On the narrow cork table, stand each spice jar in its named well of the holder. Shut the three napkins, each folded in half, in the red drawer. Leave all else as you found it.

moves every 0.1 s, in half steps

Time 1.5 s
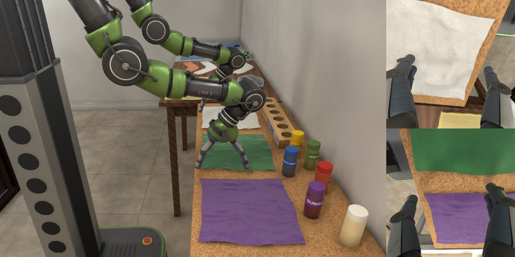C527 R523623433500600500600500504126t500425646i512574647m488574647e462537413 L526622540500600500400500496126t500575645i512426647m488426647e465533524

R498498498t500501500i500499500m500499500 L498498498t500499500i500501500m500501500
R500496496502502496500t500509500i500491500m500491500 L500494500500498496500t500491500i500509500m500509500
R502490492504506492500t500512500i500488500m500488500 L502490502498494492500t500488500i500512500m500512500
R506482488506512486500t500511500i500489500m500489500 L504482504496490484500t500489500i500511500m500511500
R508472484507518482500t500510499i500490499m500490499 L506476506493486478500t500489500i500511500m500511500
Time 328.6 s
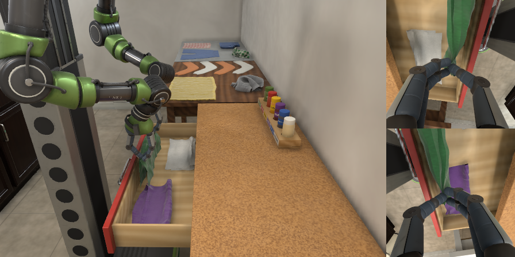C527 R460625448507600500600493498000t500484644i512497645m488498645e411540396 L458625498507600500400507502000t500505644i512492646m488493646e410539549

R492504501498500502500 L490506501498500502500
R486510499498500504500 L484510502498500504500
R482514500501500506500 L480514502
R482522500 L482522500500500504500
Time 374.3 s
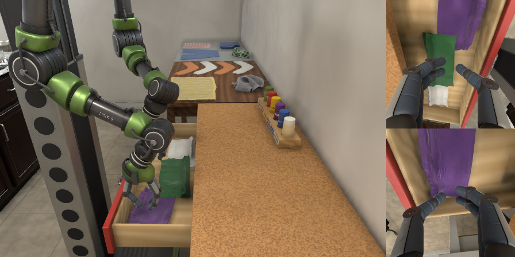C527 R465641408505600500600495498018t500482645i512517646m488517647e406541421 L467628454511599500401511502019t500519645i512483646m488483646e438546526

hold
hold
hold
R500488504500500496500t500503500i500496500m500496500 L500492516500500498500
R501476508499500492500t500504500m500495500 L501482534500500496500
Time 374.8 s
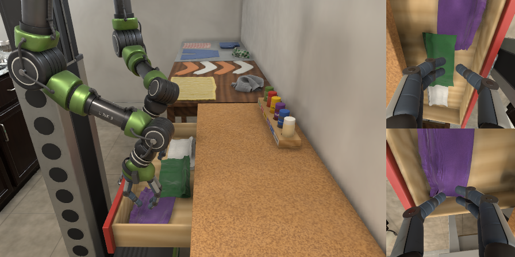C527 R465640408506600500600494498017t500482645i512516646m488517647e406541421 L467628455511599500401511502019t500519645i512483646m488483646e438546526

R503460512499500488500i500496500m500495500 L501472556499500492500
R504450518500500484500t500504500i500495500m500495500 L503464570499500490500
R504442524500500480500t500504500m500495500 L504458582501500488500
R507436529500500476500t500504500i500495500m500495500 L504456588501500488500
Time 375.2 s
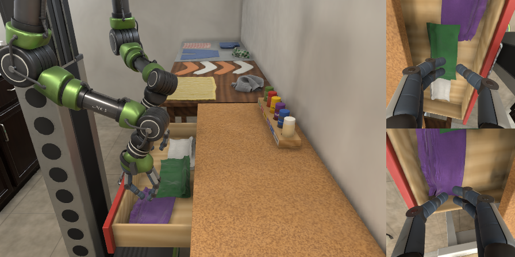C527 R466633411513599500599487498006t500487645i512511646m488511647e399539421 L468623464515599499401515502019t500519645i512483646m488483646e432545535

R509436535500500474500t500504500i500495500m500495500 L507454592501500488500
R512438539499500472500t500504500i500495500m500495500 L509456592501500488500
R514442545499500472500t500504500i500495500 L511456593501500488500
R515446549499500472500t500504500i500497500 L511456593501500486500
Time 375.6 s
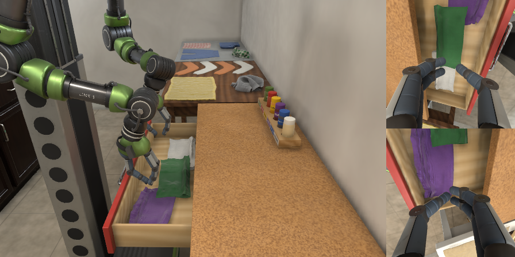C527 R469622418530595499595470498000t500493645i512505647m488505647e388533412 L470615481522598499403522502019t500519645i512483646m488483646e420542548

R517448553500500474500t500504498i500496498m500496498 L513458593501500486500
R515452557502500474500t500511495i500491496m500490496 L515458593501500486500
R517458557502500476500t500517490i500485492m500485492 L517460593501500488500
R515464557502500478500t500512494i500490495m500490495 L517460591501500488500
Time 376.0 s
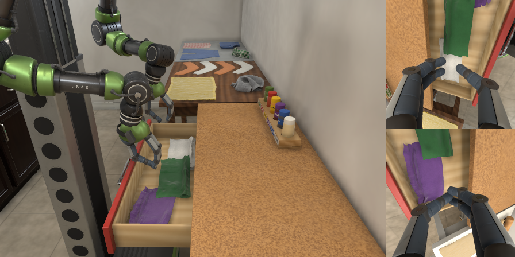C527 R471615425541591498591459498000t500496644i512502645m488502646e387531400 L472609494528596499404528502019t500519645i512483646m488483646e410538551

R515470553500500482500t500504498i500496498m500496498 L518464587501500488500
R513476551500498484500t500499501i500500501m500500501 L517468579501498488500
R512482545501498486500t500499500i500501500 L517472571501498490500
R512484539501500488500t500499500 L516476561501500492500
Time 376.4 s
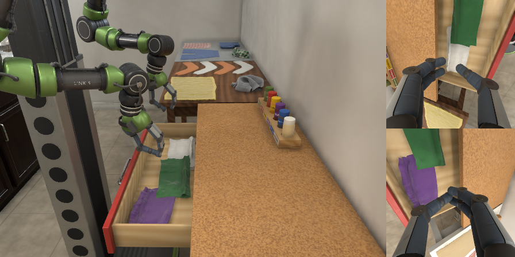C527 R474611433550587498587450498000t500495644i512503646m488503647e393531387 L475603507534594498406534502019t500519645i512483646m488483646e398534548

R511488533501500490500m500499499 L513480551501500492500
R509490527501500492500t500501500i500499500 L512486539
L506492526
R501498510 L505496514502500498500
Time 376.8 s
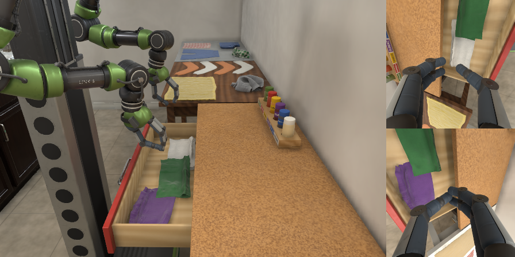C527 R475609438554584499584446498000t500494644i512503646m488503646e398532382 L477601514537593498407537502019t500519645i512483646m488483646e392532542

hold
hold
hold
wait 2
R502500498
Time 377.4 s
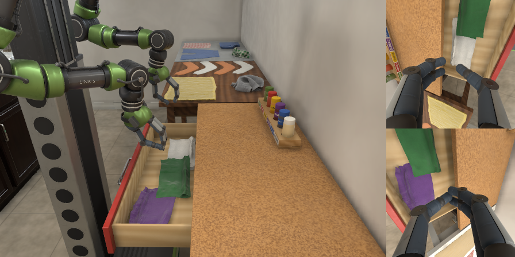C527 R475609438554584499584446498000t500495644i512503646m488503646e398532382 L477601514538593499407538502019t500519645i512483646m488483646e392532542

hold
hold
hold
B499500500
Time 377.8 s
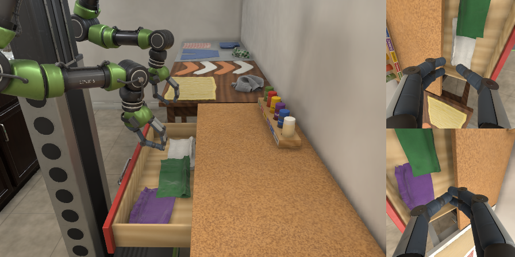C527 R476609438554584499584446498000t500495644i512503646m488503646e398532383 L477601514538593499407538502019t500519645i512483646m488483646e392532542

B493500500
R500500500 B481500500
L496498500 B467501500
R490498501500500498500 B455501499
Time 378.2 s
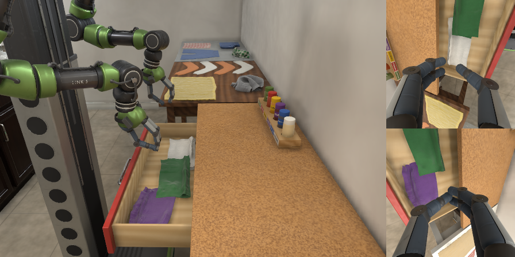C527 R468610438554584499584446498000t500495644i512503646m488503646e391532383 L470601515537593499407537502019t500519645i512483646m488483646e385532543

B445502499
B439501499
R498498500 B438501500
B441501500
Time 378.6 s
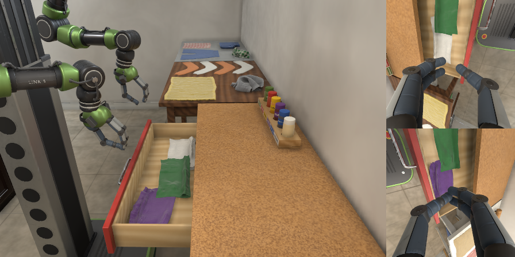C527 R441609439555584499584445498000t500495644i512503646m488503646e368531383 L443600516538593499407538502019t500519645i512483646m488483646e361532544

B447502499
B455501499
B466501499
B480500500
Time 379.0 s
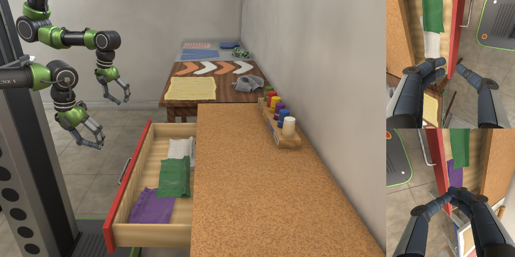C527 R424609440555584499583445498000t500495644i512503646m488503646e348532385 L426600516538593499408538503019t500519645i512483646m488483646e342532544

hold
hold
hold
hold
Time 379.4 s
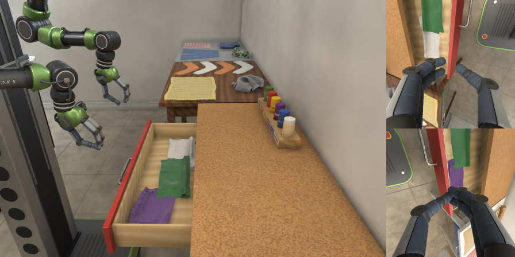C527 R425609440554584499584446498000t500495644i512503646m488503646e346532385 L427601516537593499407537503019t500519645i512483646m488483646e341533544

hold
hold
hold
hold
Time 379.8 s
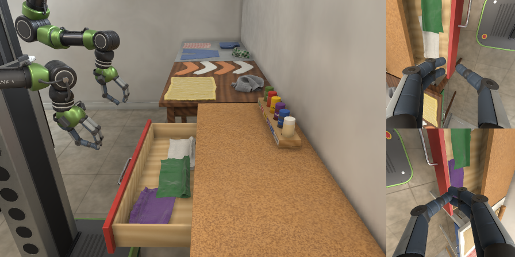C527 R424609440555584499584445498000t500495644i512503646m488503646e346532385 L425600516538593499407538503019t500519645i512483646m488483646e340532545

hold
hold
R502502500 L502502500
R500512500e500514500 L500512500e500514500
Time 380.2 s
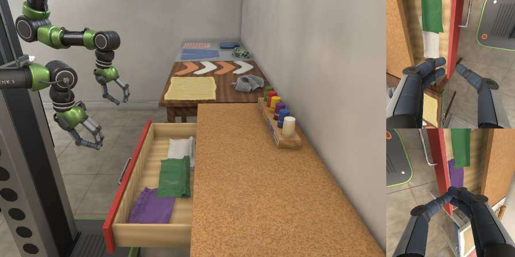C527 R424609440555584499584445498000t500495644i512503646m488503646e346532385 L426601516537593499407537503019t500519645i512483646m488483646e340532545

R498530500e500530500 L498530500e500530500
R498550500e500548500 L498550500e500546500
R500564500e502556502 L500564500e502556500
R502568500e502558502 L502568500e502558500
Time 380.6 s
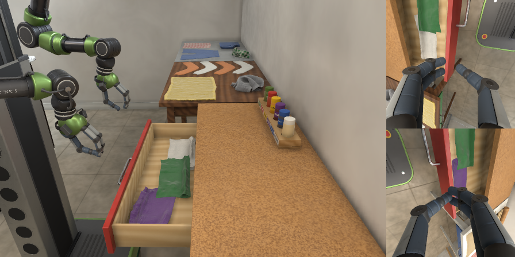C527 R424617440555584499584445498000t500495644i512503646m488503646e347537385 L426608516538593499407538503019t500519645i512483646m488483646e340538545

R502564500e502558502 L502564500e502558500
R500558500e500556500 L500558500e500556500
R500552500e500556500 L500554500e500556500
R500544500e498554498 L500544500e498556500
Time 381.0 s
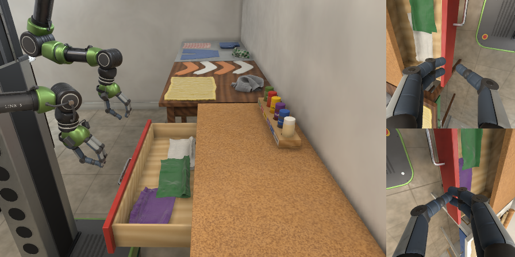C527 R424627440555584499584445498000t500495644i512503646m488503646e347546385 L426618516538593499407538503019t500519645i512483646m488483646e341547545

R500528500e498540498 L500528500e498542500
hold
hold
hold
hold
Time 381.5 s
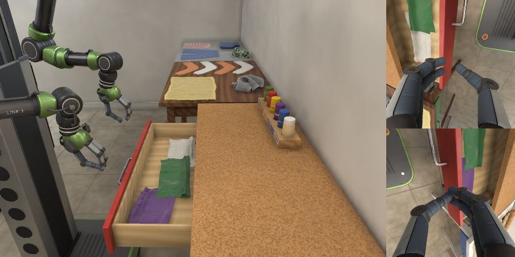C527 R424629440555584499584445498000t500495644i512503646m488503646e346551385 L426620516538593499407538503019t500519645i512483646m488483646e340552545

R500510500500500496500
R502520498499500494500
R504534496499500490500
R505542493501500488500
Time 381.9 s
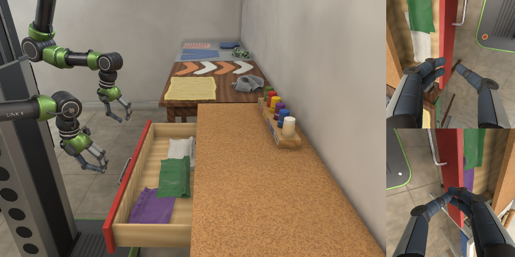C527 R425632440558582498582442498000t500495644i512503646m488503646e347551384 L426620516538593499407538503019t500519645i512483646m488483646e341552545

R505550493500498484500
R508554495500498482500
R510560497500498480500
R512562497500500480500
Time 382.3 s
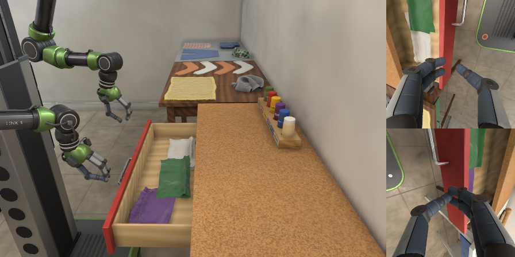C527 R426642439566575499575434498000t500495644i512503646m488503646e351552381 L426620516538593499407538503019t500519645i512483646m488483646e341552545

R512564499500500482500
R512560499500500484500
R512556501501500486500
R512550501499500486500
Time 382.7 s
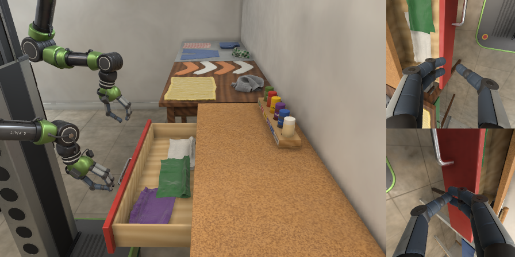C527 R428651439572569499569428498000t500495644i512503646m488503646e354553382 L426620516538593499407538503019t500519645i512483646m488483646e341552545

R516544500499500486500
R520536500499500486500
R524528500501500490500
R526520499501500492500
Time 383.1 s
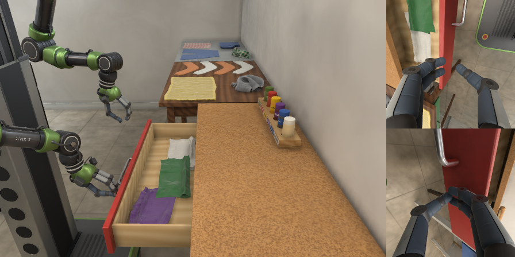C527 R432656439577564498564423498000t500495644i512503646m488503646e358556384 L426620516538593499407538503019t500519645i512483646m488483646e341552545

R526512499499500492500
R524508500499500494500
hold
hold
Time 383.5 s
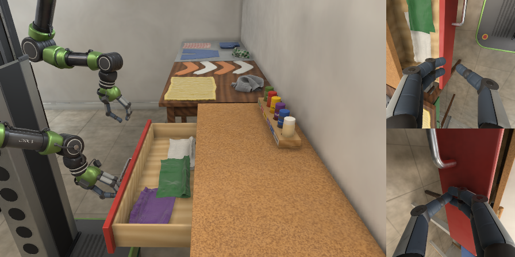C527 R435657438579562498562421498000t500495644i512503646m488503646e357557388 L426620516538593499407538503019t500519645i512483646m488483646e341552545

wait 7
R504500502500500498500
R510500501
R518500500
R522500498500500498500
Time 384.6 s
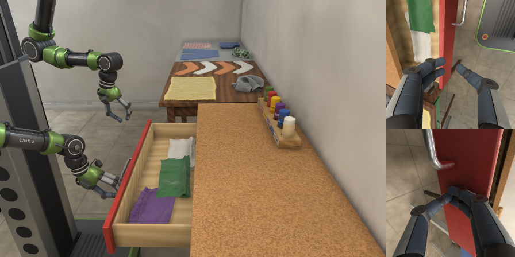C527 R436658439579561498561421499000t500494644i512503646m488503646e357557389 L426620516538593499407538503019t500519645i512483646m488483646e341552545

R526500499500500496500m500499500
R534502501
R540502500502500496500
R546502501
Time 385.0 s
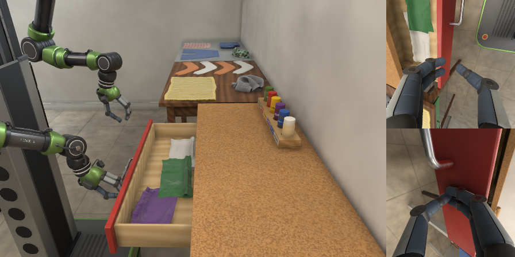C527 R439657438581559498559419499000t500493645i512500645m488500645e356558392 L425620516538593499407538503019t500519645i512483646m488483646e340552545

R548502501502500496500
R552502501
R554504501500502496500
R558504500500502496500t500502499m500502501
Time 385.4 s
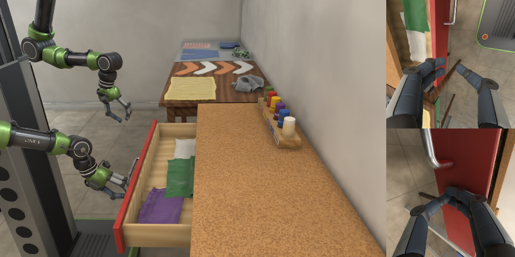C527 R445657438582557498557418499000t500493645i512500645m488500645e356559396 L425620516538593499407538503019t500519645i512483646m488483646e341552545

R562504500501502494500i500503501
R566504499501500494500m500503501
R568504499501500494500
R572504499501500492500
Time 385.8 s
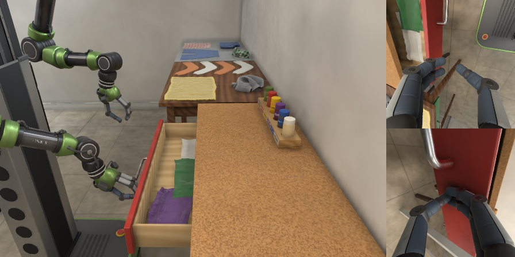C527 R453658438584555498555416499000t500493645i512500644m488500644e358561402 L425620516538593499407538503019t500519645i512483646m488483646e341552545

R572504501499500492500
R574504501499500492500t500502499
R576504501499500492500
R576502501501502492500
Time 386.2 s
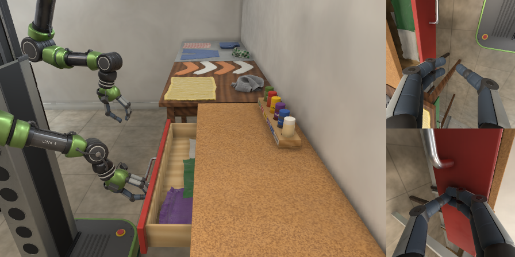C527 R462658438586551498551414499000t500493644i512500644m488500644e362563407 L425620516538593499407538503019t500519645i512483646m488483646e341552545

R576504500501502492500t500501500i500504502
R574504499501500492500
R572504499501500490500
R570504499499500490500
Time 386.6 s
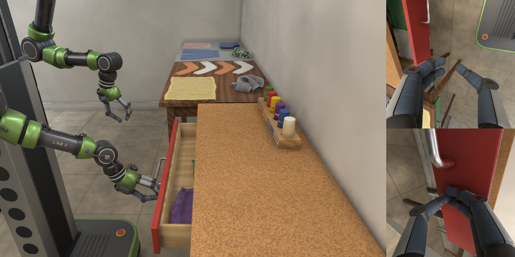C527 R471658438588548498548412499000t500492645i512500644m488500644e368564412 L425620516538593499407538503019t500519645i512483646m488483646e341552545

R570502499499500492500m500504501
R568502499499500492500t500501499
R566502499501500492500m500504502
R564504500501502492500i500504502
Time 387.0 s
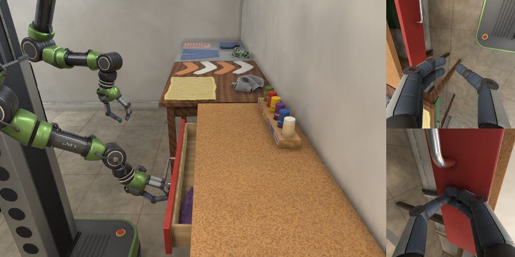C527 R480659437590544498544410500000t500492644i512500644m488500644e374565415 L425620516538593499407538503019t500519645i512483646m488483646e341552545

R562504500501502492500
R560504500501500492500
R558504500499500490500
R556504500499500490500
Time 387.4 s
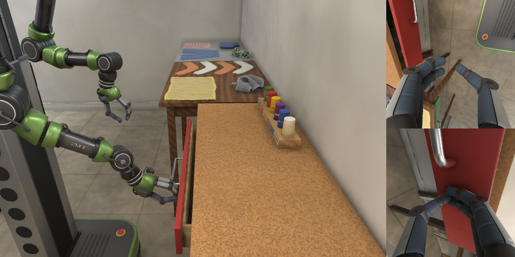C527 R487659437592540498540408499000t500492644i512500644m488500644e380566417 L425620516538593499407538503019t500519645i512483646m488483646e341552545

R554504501
R552504501501500492500
R552502501
R550502499501500494500
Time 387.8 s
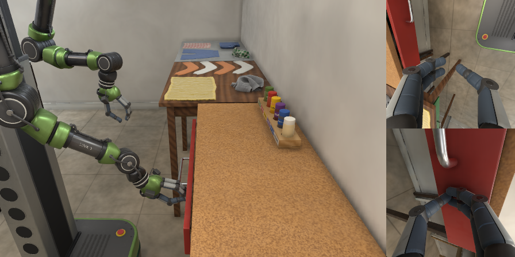C527 R493660437593536498536407499000t500492644i512501644m488501644e386566419 L425620516538593499407538503019t500519645i512483646m488483646e341552545

R548500499
R546500499
R544500500
R542500500 L502500500
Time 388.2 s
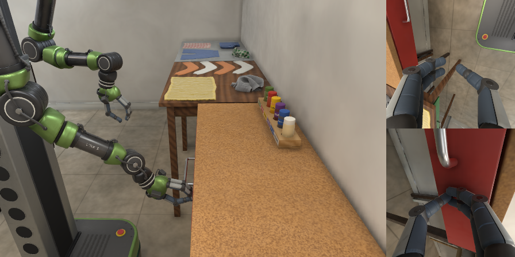C527 R498660437594534498534406499000t500492644i512501644m488501644e391566420 L426620516538593499407538503019t500519645i512483646m488483646e341552545

R542500500
R540500500
R538500500
R536498500
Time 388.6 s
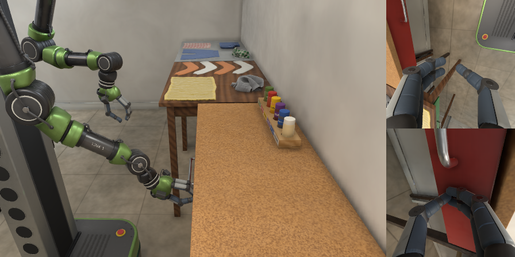C527 R502660437594534498534406499000t500492644i512501644m488501644e396565421 L425620516538593499407538503019t500519645i512483646m488483646e340552545

R534498501
R532498501
R530498501
R528498499
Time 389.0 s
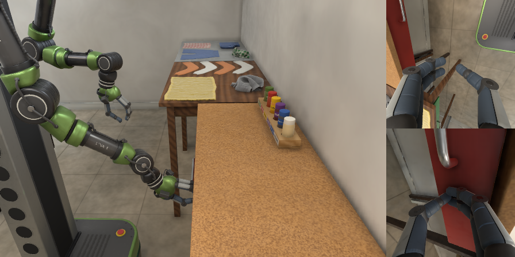C527 R504660437594535498535406499000t500492644i512501644m488500644e398565422 L426620516538593499407538503019t500519645i512483646m488483646e340552545

R526498499
R524498500
hold
hold
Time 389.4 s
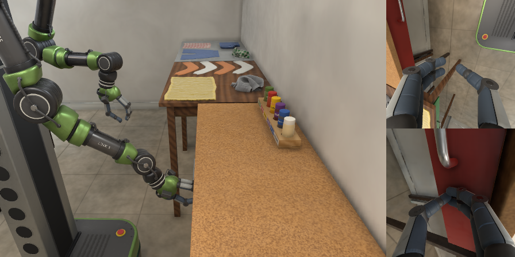C527 R506660437594535498535406499000t500492644i512501644m488500644e400564422 L426620517538593499407538503019t500519645i512483646m488483646e340552545

Rm500504502
R516500500
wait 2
R516498500
R518498500
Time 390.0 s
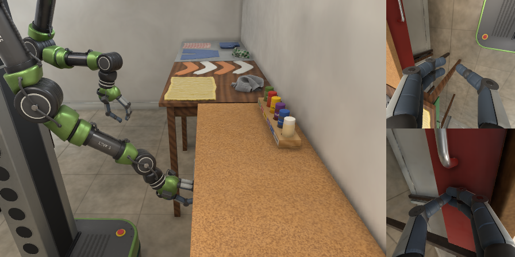C527 R506660437594535498535406499000t500493644i512501644m488501644e400564422 L426620516538593499407538503019t500519645i512483646m488483646e340552545

R520498500
R522498500
R524498500
R524498500
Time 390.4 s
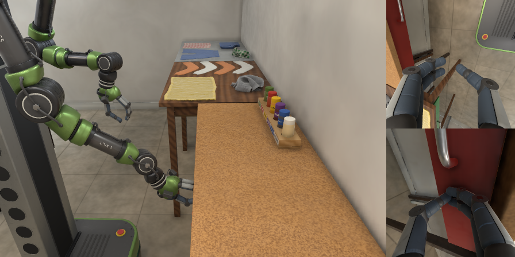C527 R507660437594535498535406499000t500492644i512501644m488501644e401564423 L426620516538593499407538503019t500519645i512483646m488483646e340552545

R524498500
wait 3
R518498500
R520498500
R522498500i500504502
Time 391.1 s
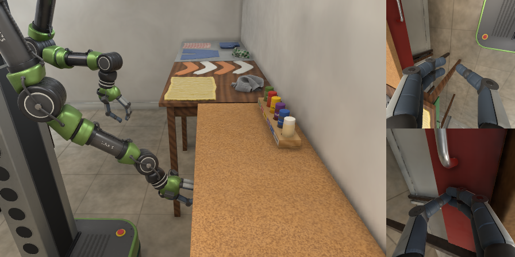C527 R508660437594535498535406499000t500492644i512501644m488501644e403564423 L425620516538593499407538503019t500519645i512483646m488483646e340552545

R524498500
hold
Rt500504498i500501501m500501501
Rt500512494i500495498m500495498
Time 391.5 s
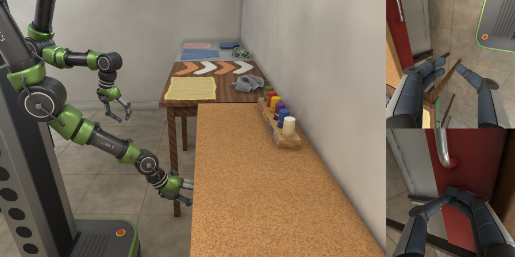C527 R508660437594535498535406499000t500493644i512500643m488500643e403564423 L425620517538593499407538503019t500519645i512483646m488483646e340552545

Rt500519490i500490495m500489495
Ri500490496
hold
R518492500
R510492501
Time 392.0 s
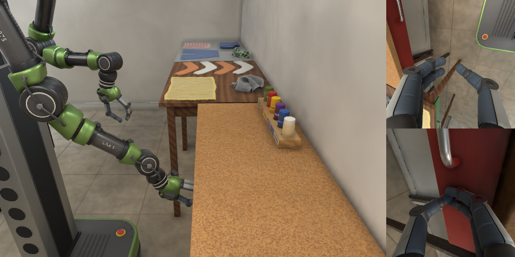C527 R508661437594535498535406499000t500495642i512499643m488499643e403564423 L426620516538593499407538503019t500519645i512483646m488483646e340552545

R500492502t500517492i500490495m500490495
R486492501
R470492501i500490495
R452496501m500489495
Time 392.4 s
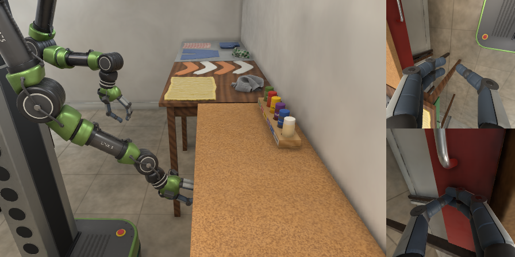C527 R507660437594534498534406499000t500496643i512499644m488499644e401564422 L426620516537593499407537503019t500519645i512483646m488483646e341552545

R436496500500500500500
R428492503500500502500
R424488501501500506500
R422484502501500510500
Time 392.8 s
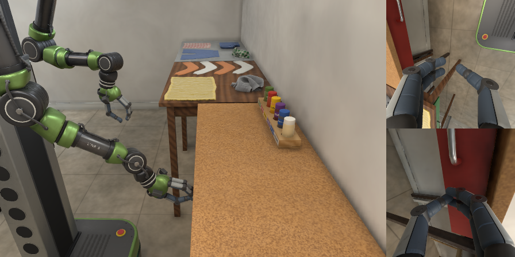C527 R497659437593536498536407499000t500496643i512499644m488500644e389566420 L426620516537593499407538503019t500519645i512483646m488483646e340552545

R434484500501500510500
R456488500t500514493i500491496m500490495
Rt500507497i500497499m500496498
Rt500501500i500502501m500501501
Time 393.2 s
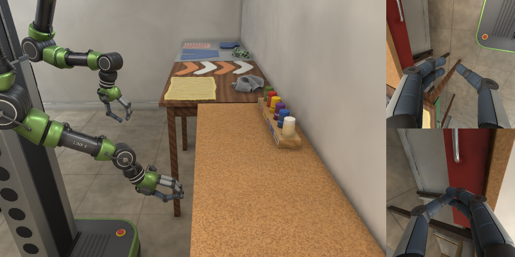C527 R488657438592540498540408499000t500496643i512500645m488500645e380566417 L426620516538593499407538503019t500519645i512483646m488483646e340552545

Rt500498500i500504501m500503501
Rt500499500
R496498498t500498500i500503501m500503501 Lt500505500i500495500m500495500
R476492498499500506500t500483506i500518506m500518506 Lt500513500i500487500m500487500
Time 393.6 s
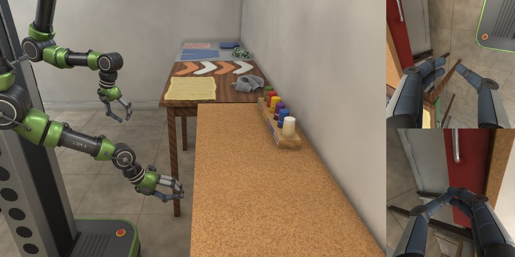C527 R488657438592540498540408499000t500494644i512503645m488502645e379566417 L426620516537593499407538503020t500519645i512482646m488482646e340552545

R453482497499500510500t500453508i500543508m500547508 Lt500521500i500479500m500479500
R435472496500500516500t500437502i500563502m500565502 Lt500526500i500474500m500474500
R429466493500500518500t500447496m500553497 Lt500527500i500472500m500472500
R429460493500500522500t500468493i500536493m500535493 Lt500528500i500472500m500471500
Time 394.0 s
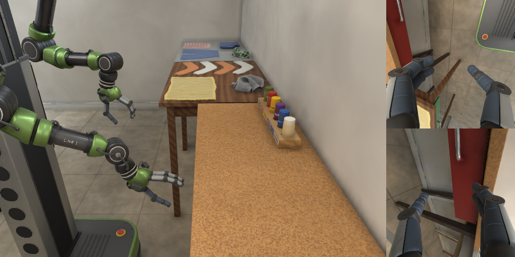C527 R478653437588548498548412499115t500432648i512563651m488564651e368564413 L426620516538593499407538503081t500550646i512452647m488452647e340552545

R429458493500500522500 Lt500528500i500472500m500472500
R431456493502500524500t500496498m500507497 Lt500517500i500483500m500483500
R433454493502500524500m500501498 Lt500512499i500487499m500488499
R435454492500500524500i500501499m500500499
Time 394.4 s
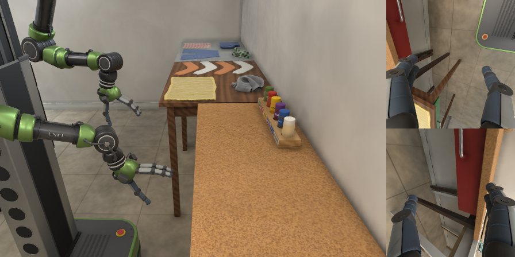C527 R468647436582558498558418498126t500425646i512574647m488574647e361563410 L426620516538593499407538503126t500572646i512429647m488429647e340552545

R435452492500500522500
R435454492500500522500
R435452492500500522500
R439452492500500520500
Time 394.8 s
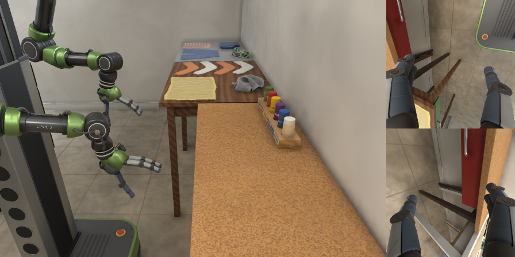C527 R458640435574567498567426498126t500425645i512574646m488574647e353560407 L426620516538593499407538503126t500575645i512426646m488426647e340552545

R443454492500500520500
R449458493500500518500
R455460494502500518500
R459462494502500516500
